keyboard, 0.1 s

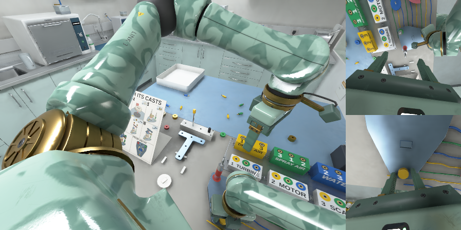R 167 574 152, -1 100 0, 99 0 -16, 40. L 231 308 268, 1 100 0, -81 1 -58, 80. Base. Head 55 40. Camera 608, 0 64 77, 100 0 0

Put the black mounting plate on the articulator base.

R> r9
